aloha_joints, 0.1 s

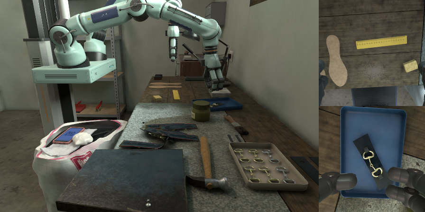R joints -7 71 -34 45 -6 72 46, 812 -281 94, 10 1 -100, 23 -97 1, 45, tips 0 -34 158, 15 33 160, -15 33 160. L joints -32 47 -10 83 -32 69 103, 614 -9 228, 0 0 -100, 0 -100 0, 152, tips 0 92 177, 15 -91 178, -15 -91 178. Torso joints 443. Camera 621 -1330 357, -7 95 -32, 100 7 -1
[-0.556, 0.826, -0.173, 1.454, -0.556, 1.211, 1.797, 1.00, 0.000, 0.092, 0.177, 0.015, -0.091, 0.178, -0.015, -0.091, 0.178, -0.125, 1.232, -0.587, 0.785, -0.103, 1.259, 0.803, 0.29, 0.000, -0.034, 0.158, 0.015, 0.033, 0.160, -0.015, 0.033, 0.160, 0.443]

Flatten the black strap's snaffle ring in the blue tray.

[-0.557, 0.826, -0.173, 1.453, -0.556, 1.210, 1.798, 1.00, 0.000, 0.092, 0.177, 0.015, -0.091, 0.178, -0.015, -0.091, 0.178, -0.166, 1.151, -0.595, 0.890, -0.111, 1.246, 0.799, 0.29, 0.000, -0.034, 0.158, 0.015, 0.032, 0.161, -0.015, 0.033, 0.160, 0.443]
